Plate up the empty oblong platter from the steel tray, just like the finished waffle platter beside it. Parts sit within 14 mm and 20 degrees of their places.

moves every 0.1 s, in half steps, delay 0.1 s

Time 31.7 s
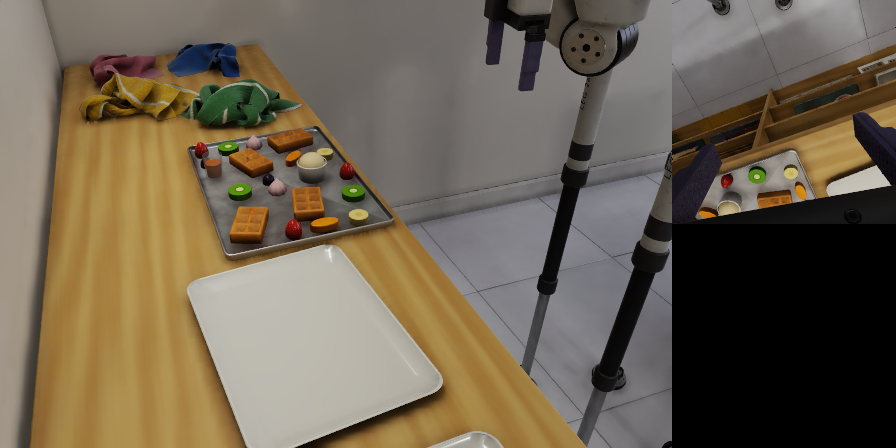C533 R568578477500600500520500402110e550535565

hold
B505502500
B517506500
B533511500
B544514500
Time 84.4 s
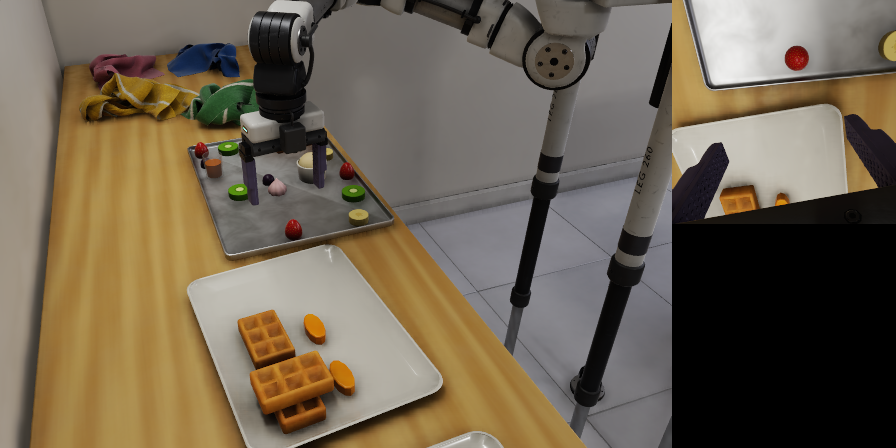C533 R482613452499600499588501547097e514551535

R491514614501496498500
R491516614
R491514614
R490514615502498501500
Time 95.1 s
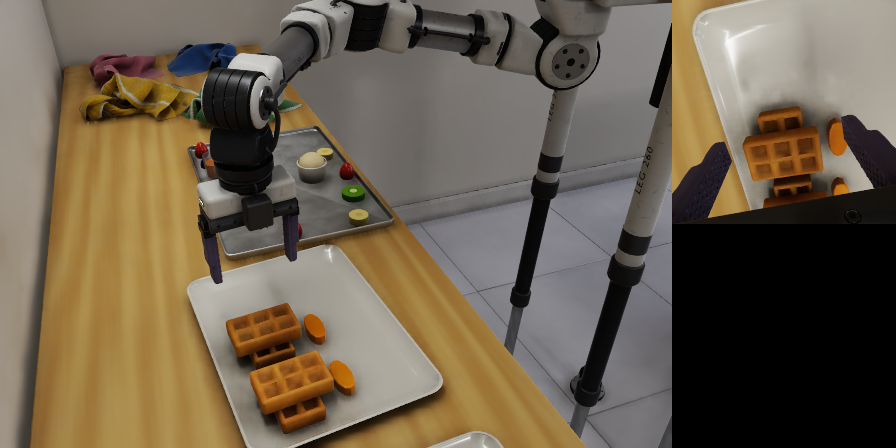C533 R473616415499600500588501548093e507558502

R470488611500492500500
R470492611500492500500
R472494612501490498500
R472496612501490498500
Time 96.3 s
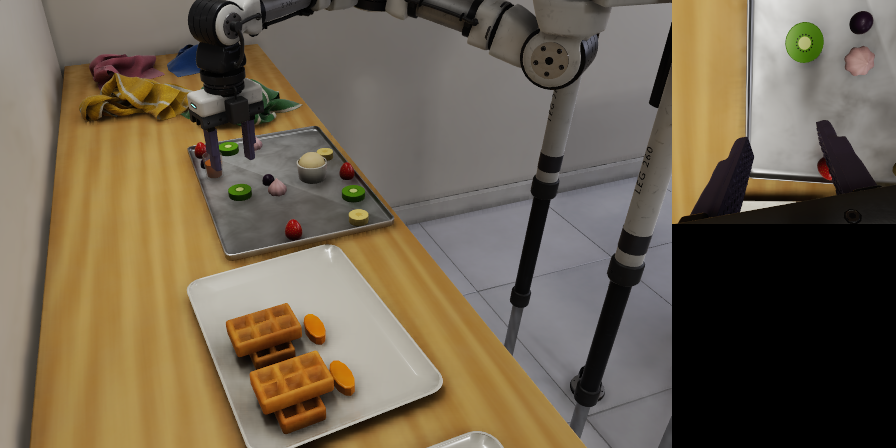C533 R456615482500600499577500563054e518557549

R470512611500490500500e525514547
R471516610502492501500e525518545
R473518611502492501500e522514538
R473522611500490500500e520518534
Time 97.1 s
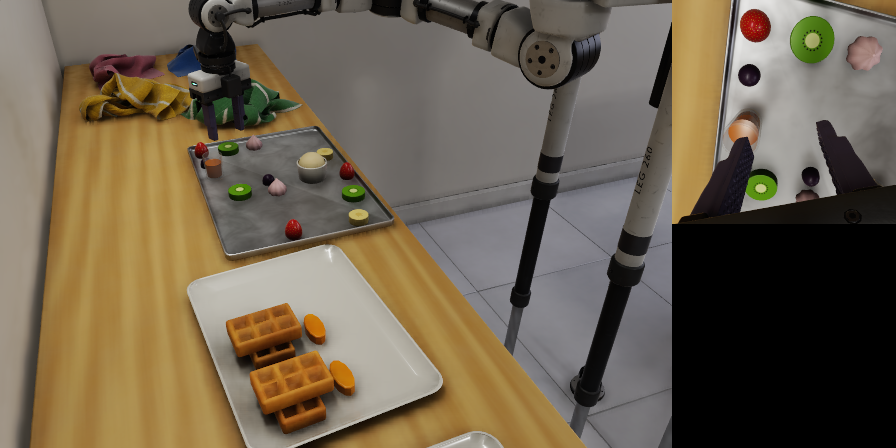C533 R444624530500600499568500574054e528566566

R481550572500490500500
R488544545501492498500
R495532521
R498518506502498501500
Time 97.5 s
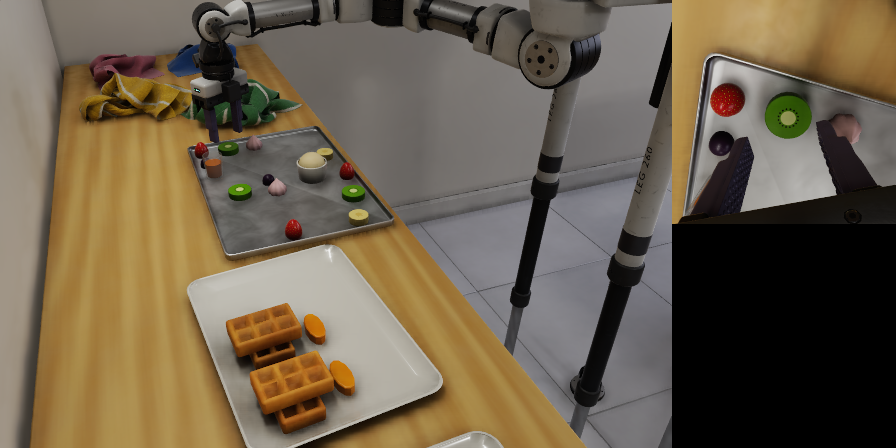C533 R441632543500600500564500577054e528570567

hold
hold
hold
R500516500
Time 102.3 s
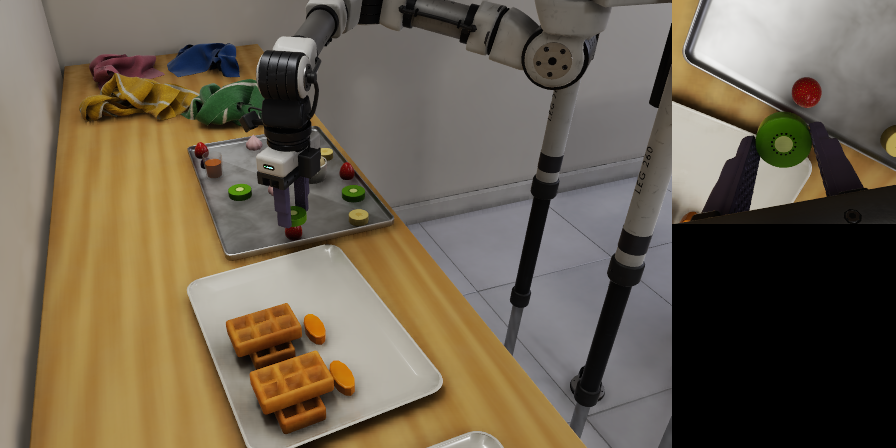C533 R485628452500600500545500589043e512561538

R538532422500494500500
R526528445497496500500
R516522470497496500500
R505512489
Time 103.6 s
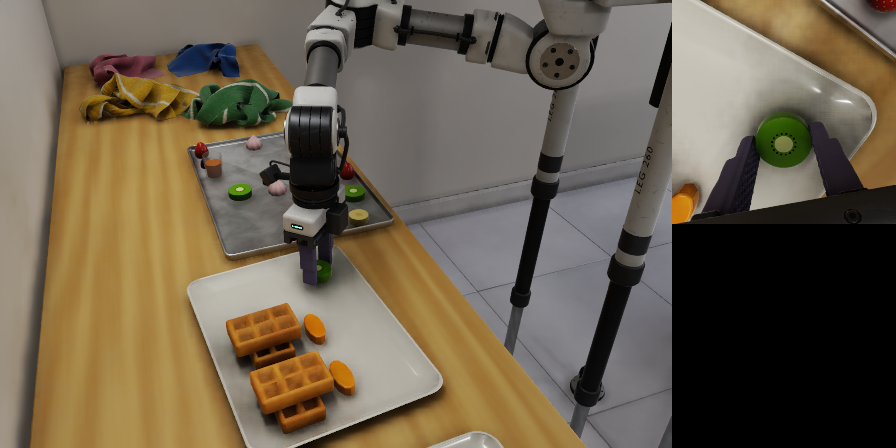C533 R494639434500600500540500592043e507567523

hold
hold
hold
hold
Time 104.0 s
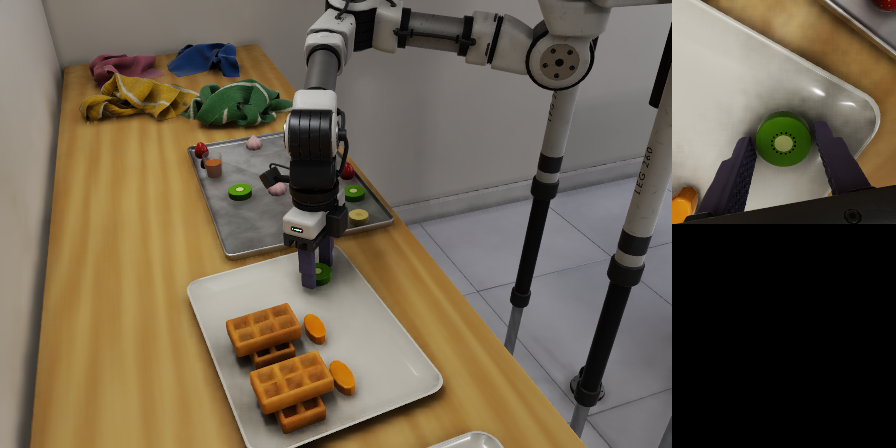C533 R494640434500600500540500592050e507568523

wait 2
R502488501
R499474504
R488456516
R476446534
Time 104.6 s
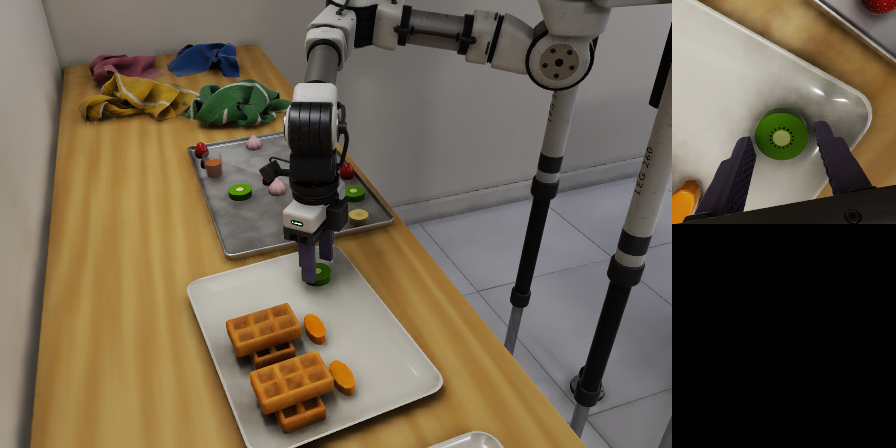C533 R494637435500600500540500592050e507567524

R459452562
R448470583500500500503
R440484595
R439492597
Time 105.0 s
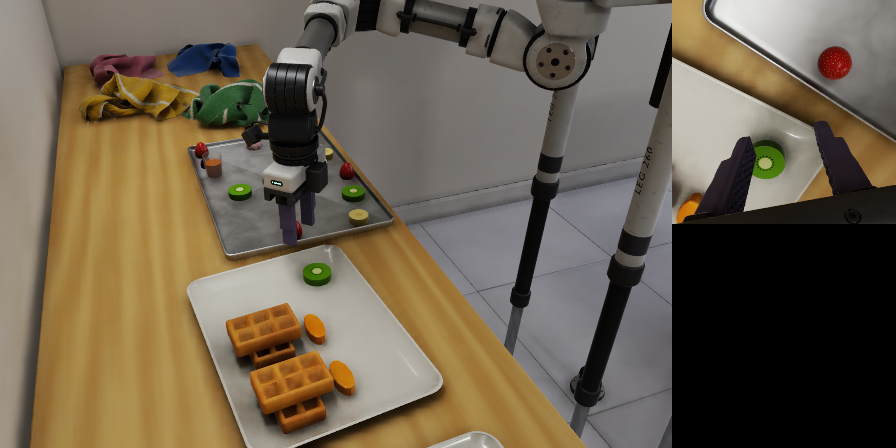C533 R485628448500600499540501592050e510562533

R439498597
R439502597
R439506597
R440508595e519516543
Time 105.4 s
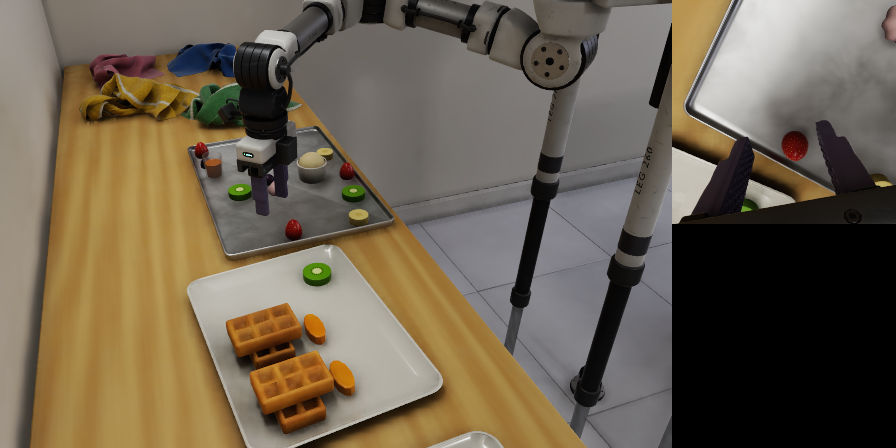C533 R472628468500600499540501592053e515562547

R440512595
R441516593
R446520587
R452524574503500500500
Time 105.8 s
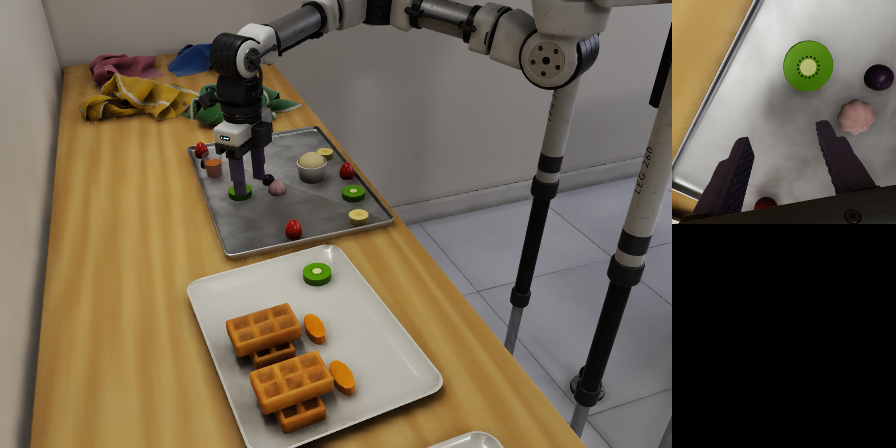C533 R459631490500600499540501592053e520566557

R467524550
R482520526
R495512511
hold
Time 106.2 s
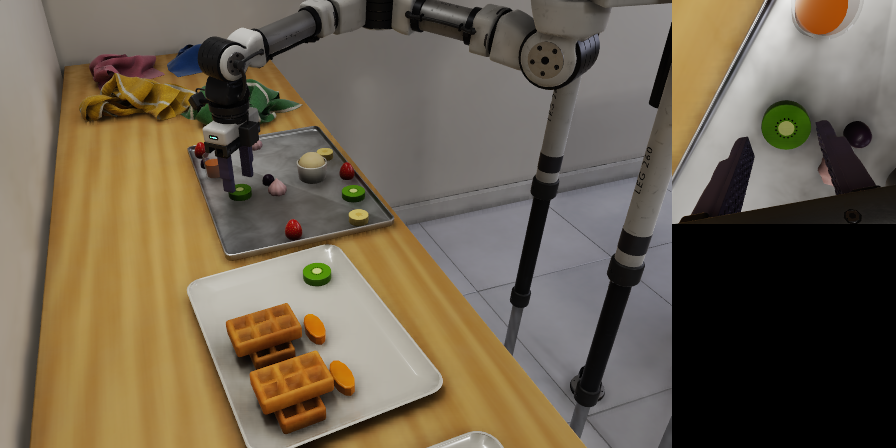C533 R454635497501600500540500592053e521568558

R500500500
hold
R500502500
R501516498
R500528497
R500528497
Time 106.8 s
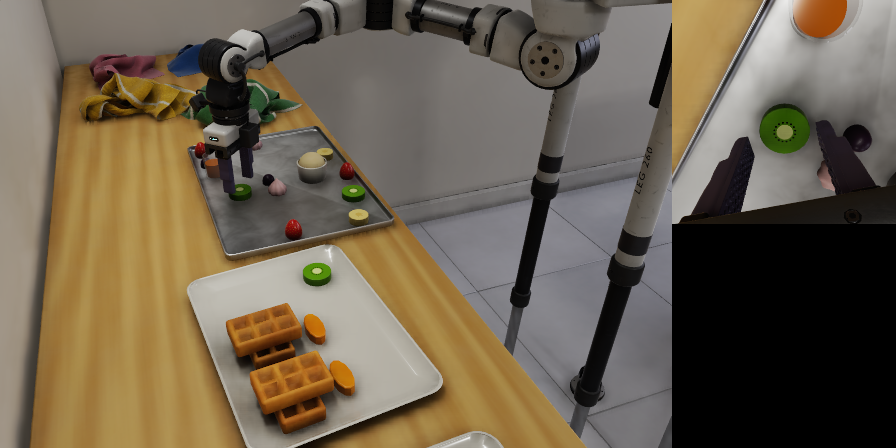C533 R454637497500600500540500592053e521570558

R498518499
R500508500499500502500
hold
hold
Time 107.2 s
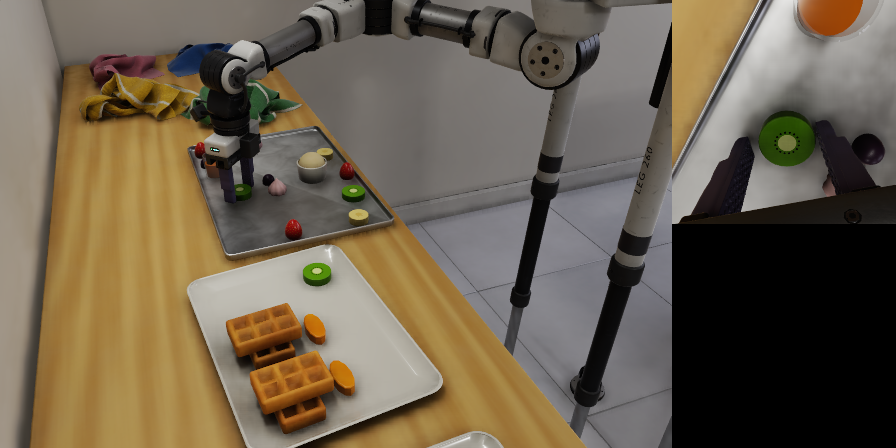C533 R454640497500600500540500592053e521571558

R500500500500500500493
hold
hold
hold
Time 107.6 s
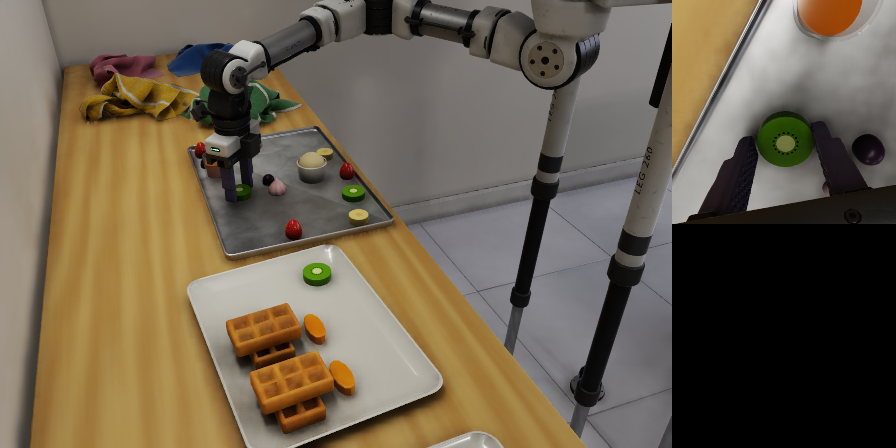C533 R454640497500600500540500592046e521571558

hold
hold
hold
R500500500500500500497
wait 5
R500488500
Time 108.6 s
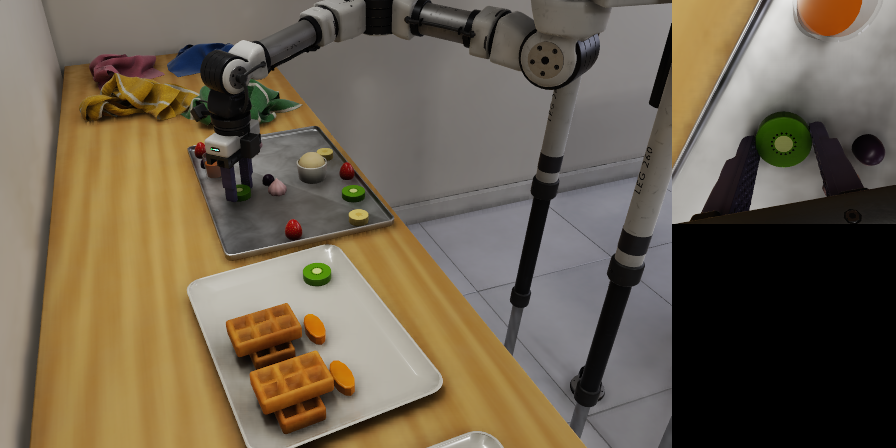C533 R454640497500600500540500592043e521571558

R500474500
R500462500
R500460500
R500472500
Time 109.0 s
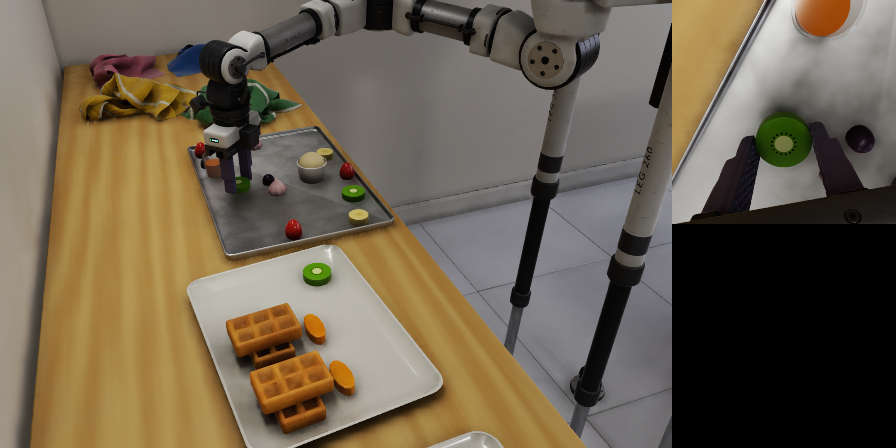C533 R454635497500600500540500592043e521569558

hold
hold
R500500500
R500498500
R502488497
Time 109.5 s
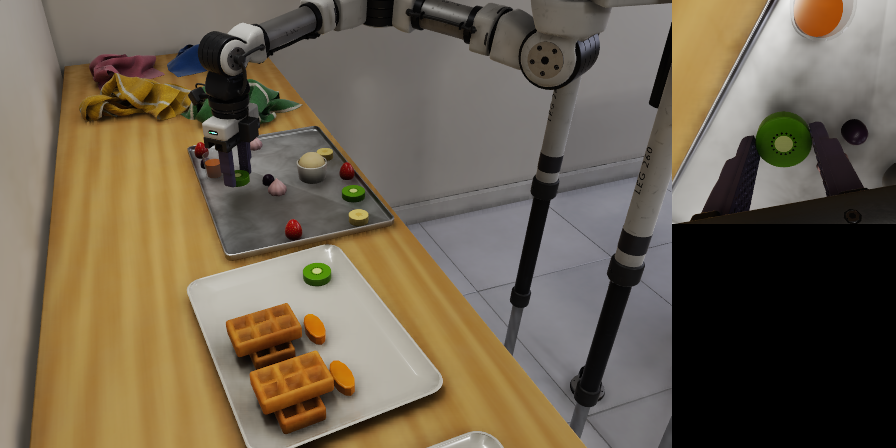C533 R454632497500600500540500592043e521567558

R505478489
R518472464
R533472435
R548478411
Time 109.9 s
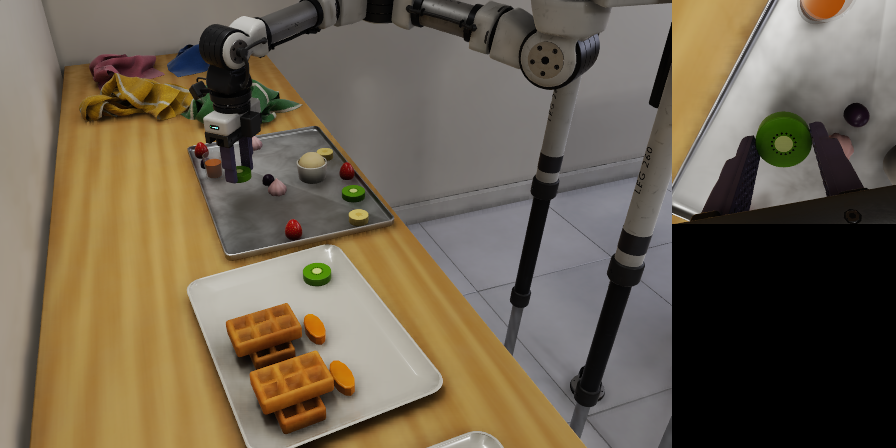C533 R457628492500600500540500592043e521565557

R555486402
R558492397
R558494397
R558498397e475500448
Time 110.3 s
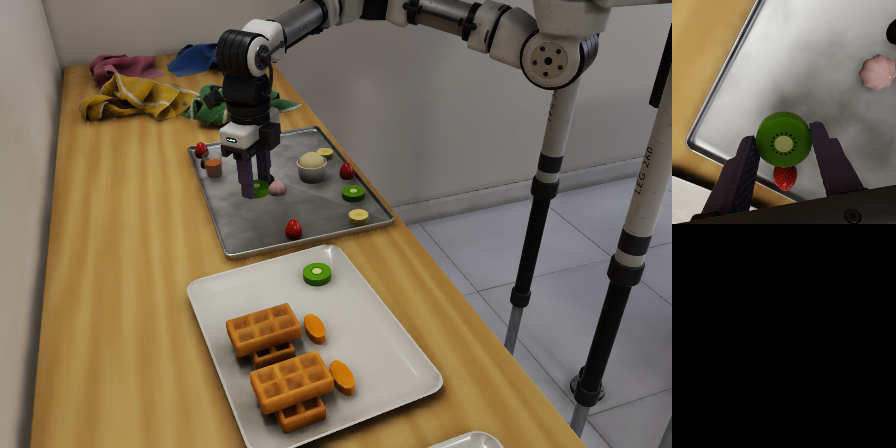C533 R468625472500600500540500592043e517562550

R558500397
R557502396
R557504396
R558504397
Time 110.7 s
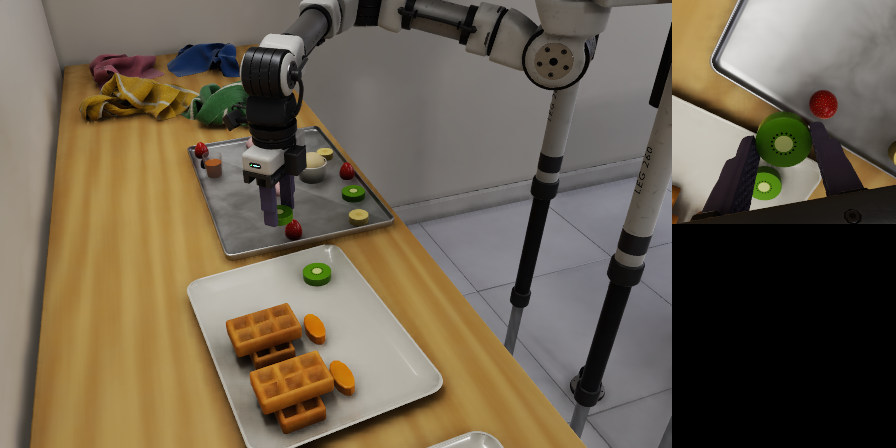C533 R480625451500600500540500592043e512561537

R558506397
R558506397
R558508397
R558510397
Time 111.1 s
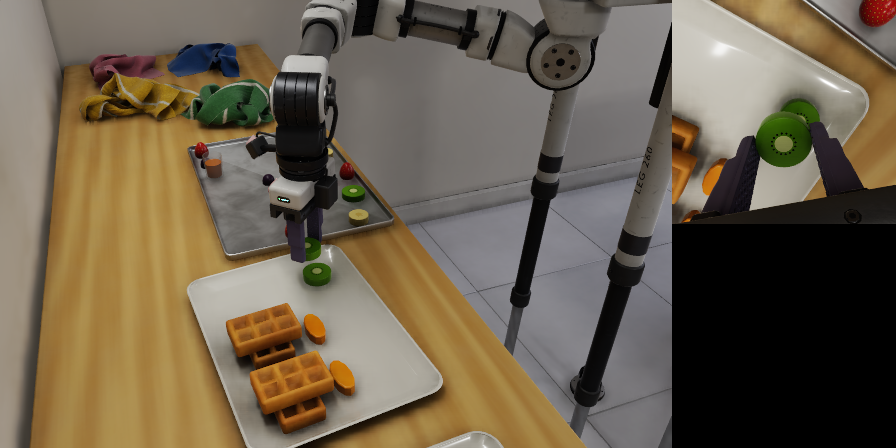C533 R492627429500600500540500592043e507561520

R557510398
R557512398
R557514398
R558516397
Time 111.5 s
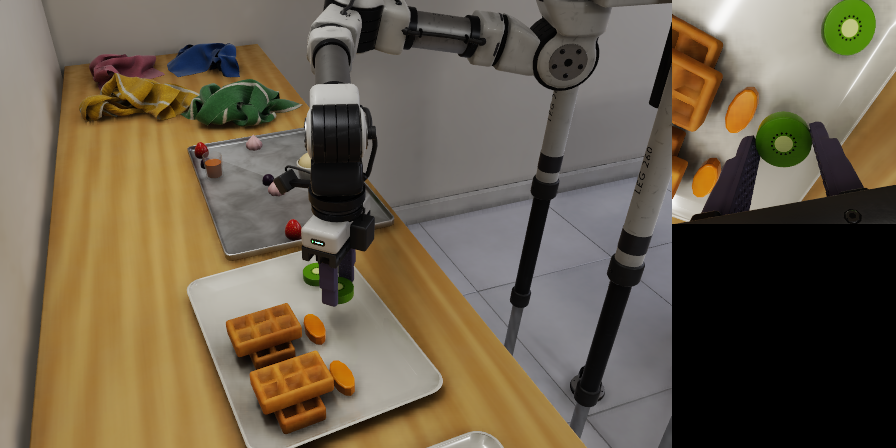C533 R503629408500600500540500592043e507562501

R557518398e519520401
R551520407e523522406
R544522421e523524423
R532520444e518518447
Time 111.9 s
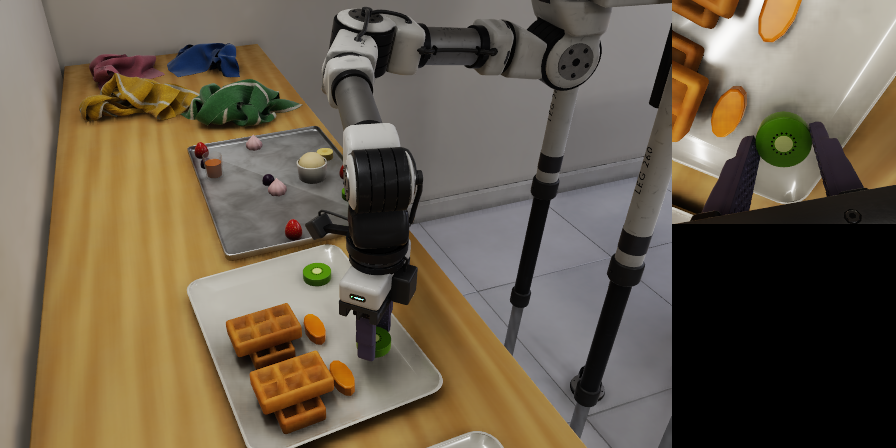C533 R514633388500600501540499592043e510565480

R518518468
R506510487
hold
hold
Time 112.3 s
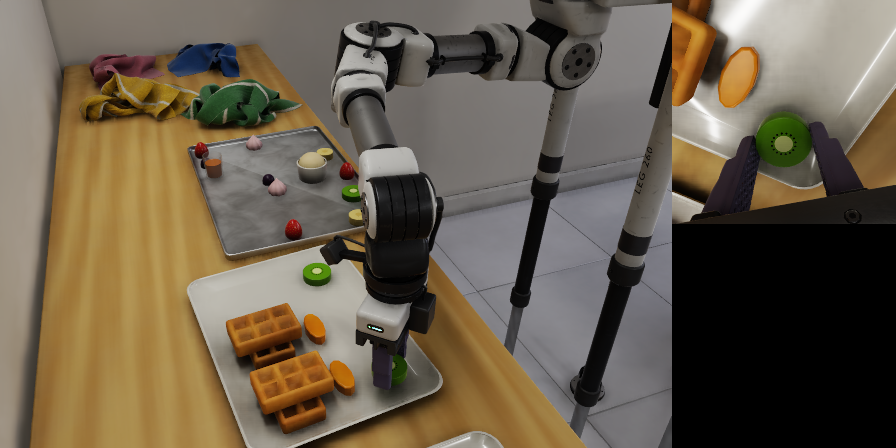C533 R518636382500600500540500592043e513568472

R500500500
R500502500
R500506503
R499514504
R498520506
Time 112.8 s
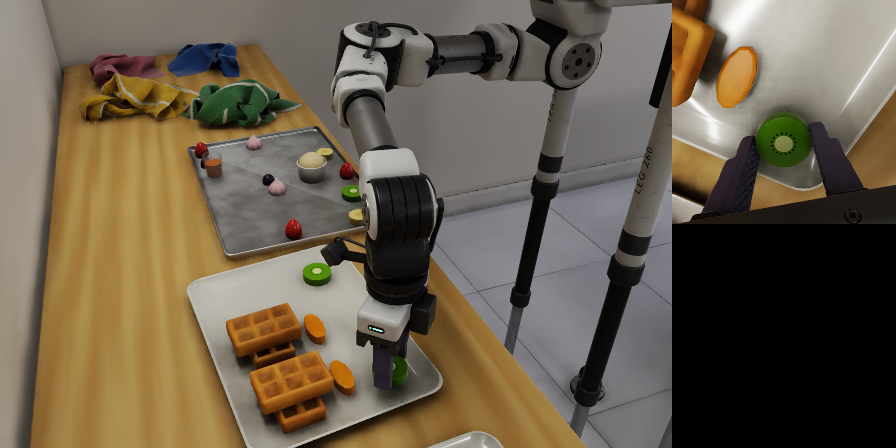C533 R518637382500600500540500592043e513569472

R498520506
R500514503
R500506500500500500507
hold
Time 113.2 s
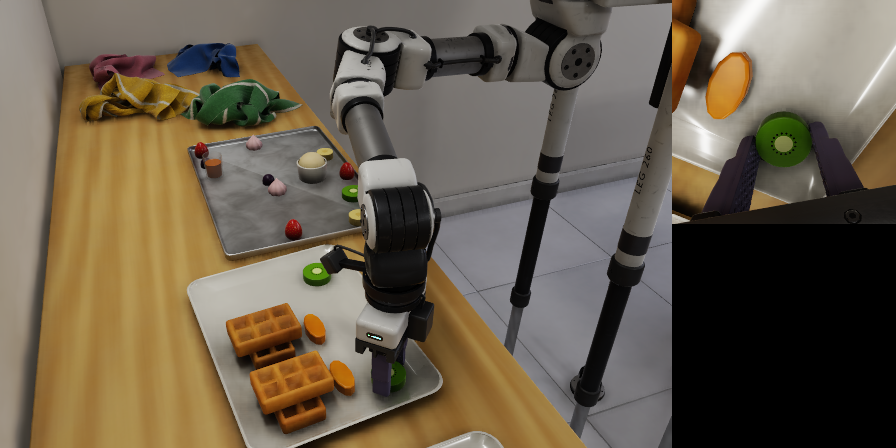C533 R518640383500600500540500592043e512570473

hold
hold
hold
hold
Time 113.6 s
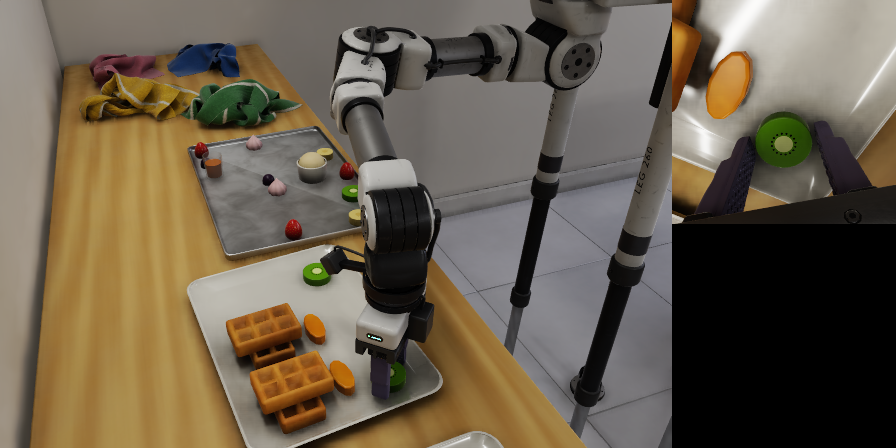C533 R518640383500600500540500592050e512570472

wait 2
R500488500
R500472503
R497450518500498500500
R495436538500496500500
R492442570500492500500
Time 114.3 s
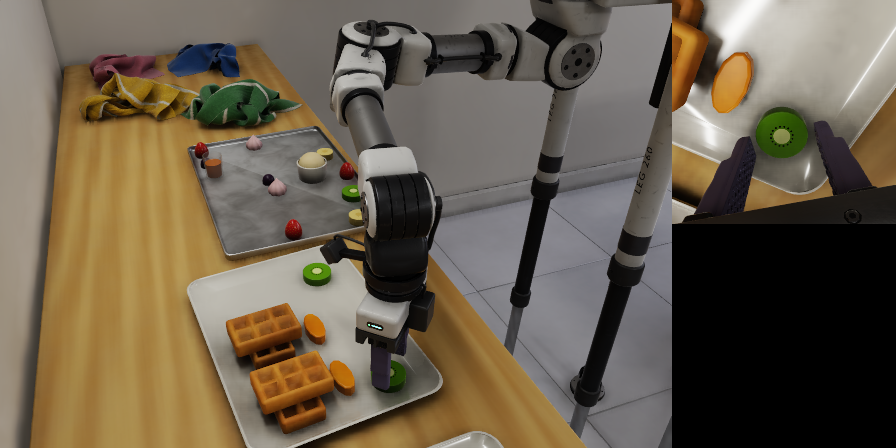C533 R518635384500600500540500592050e512567474

R492458597500490500503
R489476612500488500500
R490484615500488500500
R488492617501488498500
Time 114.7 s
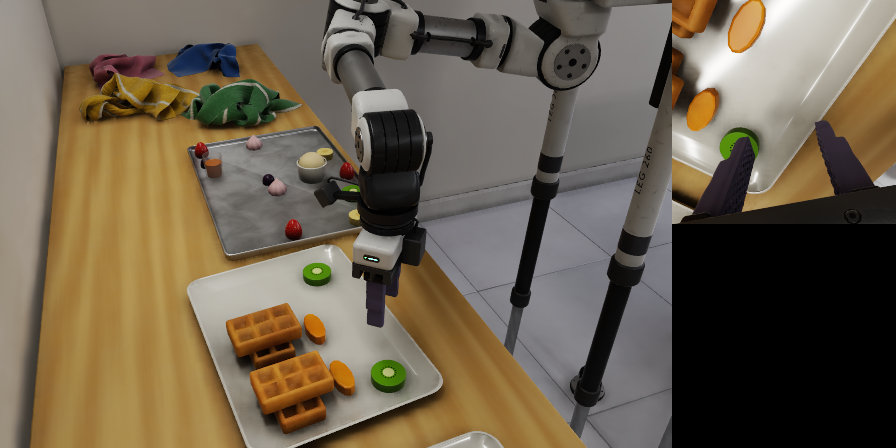C533 R516625402499600499534501594053e508561492

R489496620501488498500
R489500620501486498500
R490502618501486498500e512504619
R490504618501488498500e520506617
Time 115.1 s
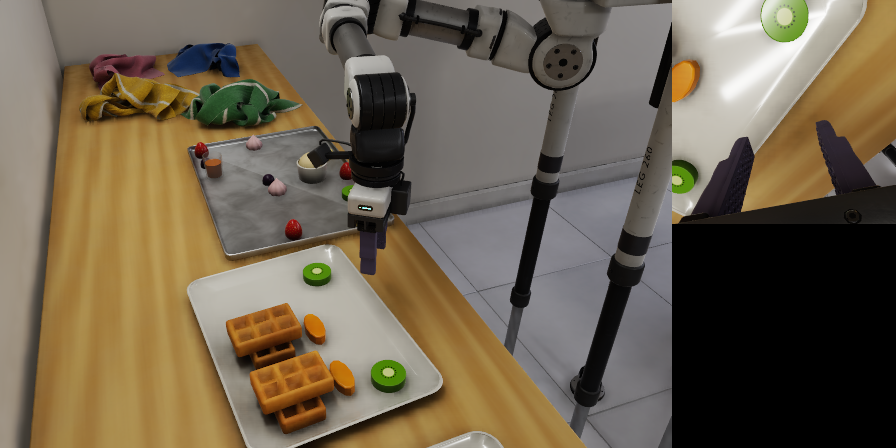C533 R514624426500600499525501597053e508558517

R490508618500488500500e529508618
R488510617502488501500e536510616
R488510617503488500500e544510612
R488512617501488498500
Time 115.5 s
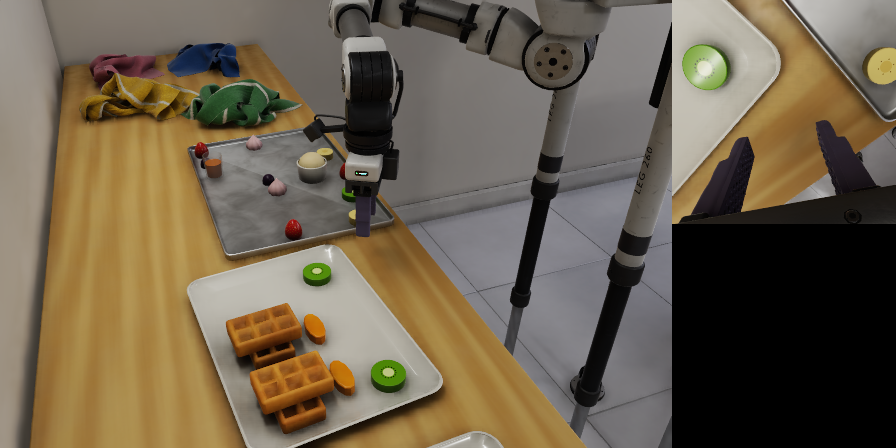C533 R512626450500600499516501599053e513560541

R488514617501488498500
R488518617500488500500
R490522615502488501500
R491524606502488501500
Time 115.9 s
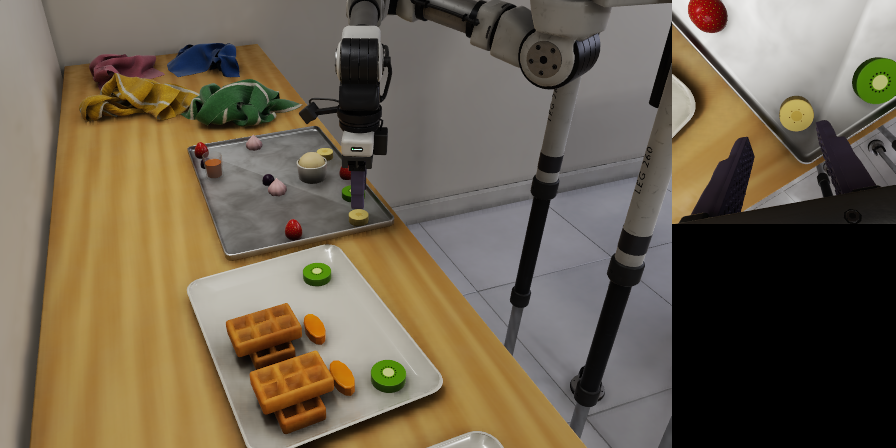C533 R510629477500600499507501600053e531563569

R493524590501488498500
R495524563501490498500
R497520535500494500500
R498512513
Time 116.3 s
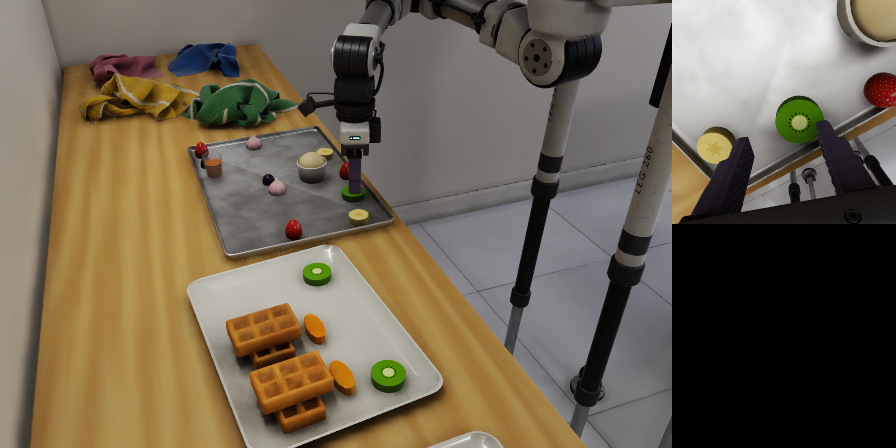C533 R509634493500600500499500600053e540565578

hold
hold
hold
R499514502
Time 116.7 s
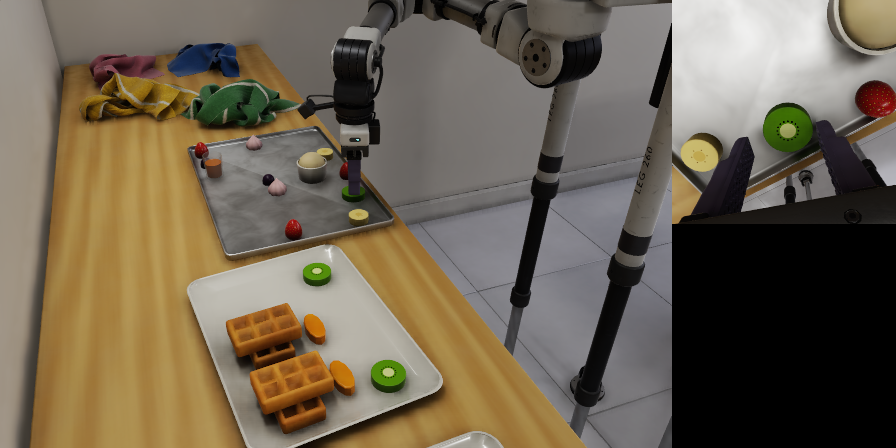C533 R508635495500600499498501600053e541566579

R498528503
R499530502
R500520500
R500510500
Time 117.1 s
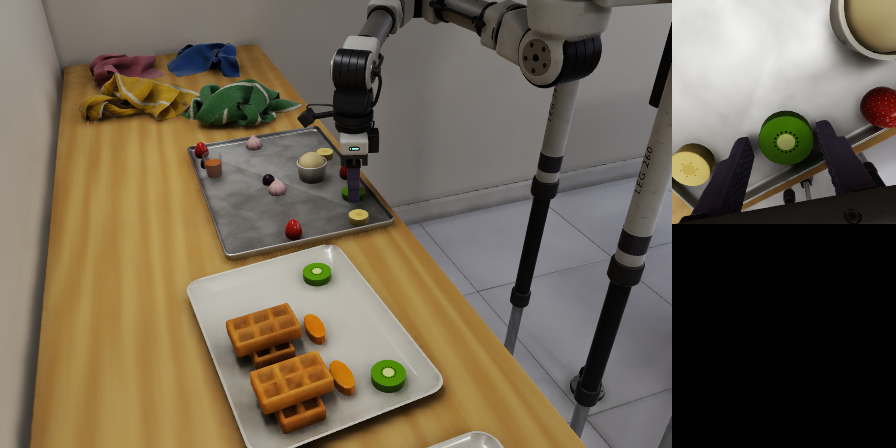C533 R508640495500600500498500600053e541568579

hold
hold
R500500500502500501493
hold
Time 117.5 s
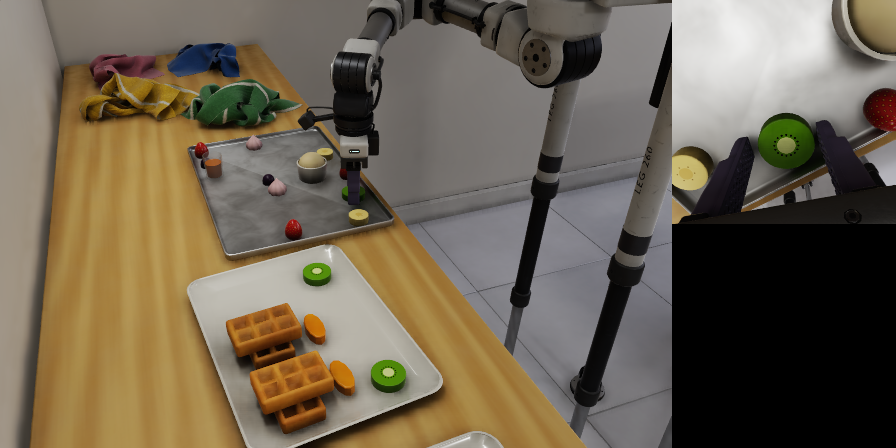C533 R508641495500600499498501600053e541569579

hold
hold
hold
hold
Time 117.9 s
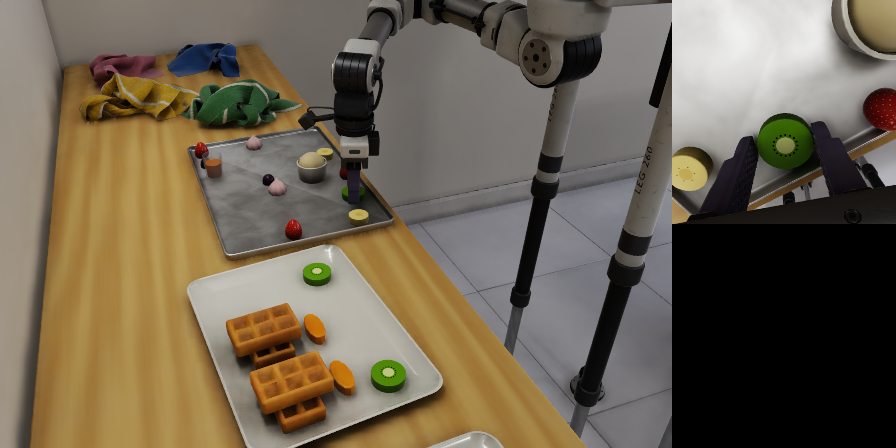C533 R508641495500600500498500600046e541568579

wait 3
R500500500500500500497
R500500500500500500497
hold
hold
R500500500500500500497
hold
hold
R500488500e502502501
R501474496
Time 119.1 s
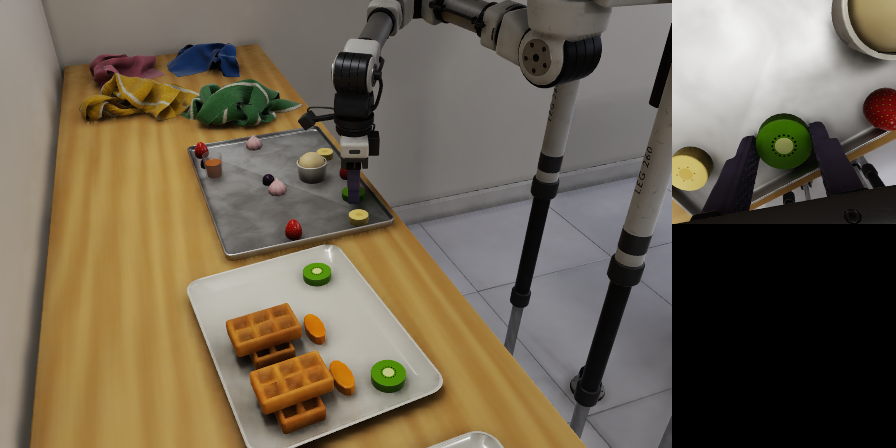C533 R508641495500600500498500600043e541568579

R500462473
R498456447
R497462417
R497474400
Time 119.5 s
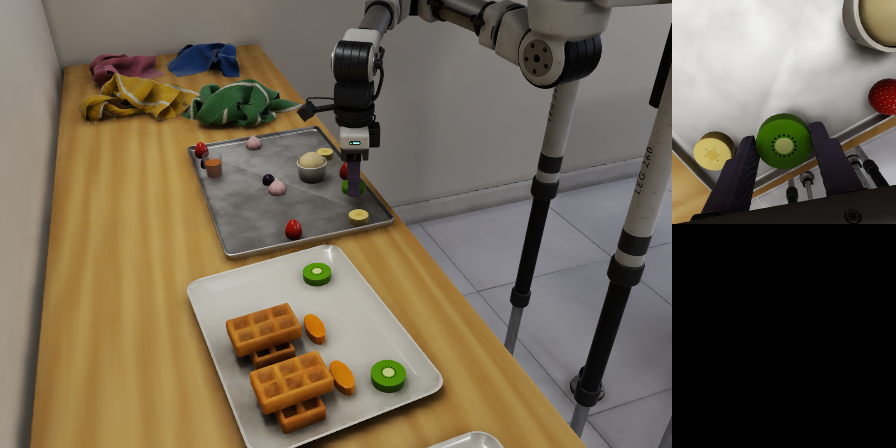C533 R508634490500600500498500600043e537566575

R499484391
R498490388
R498494388498500499500
R498496388
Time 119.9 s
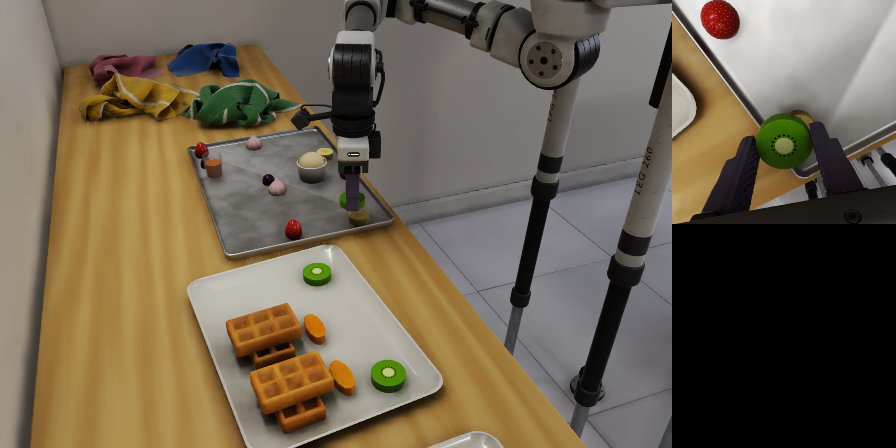C533 R507630469500600501498499600043e522563557

R499500391
R499502391
R497504390e465512394
R498506388
